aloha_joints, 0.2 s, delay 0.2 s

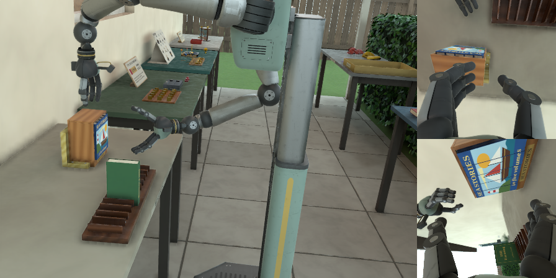R joints -22 -7 0 90 -36 14 170, 484 -18 137, 85 53 0, -7 12 -99, 126, tips 0 -85 140, 23 83 142, 0 83 142, -23 83 141. L joints 100 9 -118 67 -68 20 62, 628 73 271, 0 -2 -100, -4 100 -2, 42, tips 0 31 145, 23 -29 147, 0 -29 147, -23 -28 146. Torso joints 921. Base. Camera 62 1460 682, 8 -93 -35, -99 -11 6
[1.745, 0.152, -2.055, 1.170, -1.189, 0.343, 1.085, 0.33, 0.000, 0.031, 0.145, 0.023, -0.029, 0.147, 0.000, -0.029, 0.147, -0.023, -0.028, 0.146, -0.376, -0.129, 0.003, 1.578, -0.629, 0.239, 2.969, 1.00, 0.000, -0.085, 0.140, 0.023, 0.083, 0.142, 0.000, 0.083, 0.142, -0.023, 0.083, 0.141, 0.921, 0.000, 0.000, 0.000]

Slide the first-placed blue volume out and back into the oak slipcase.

done
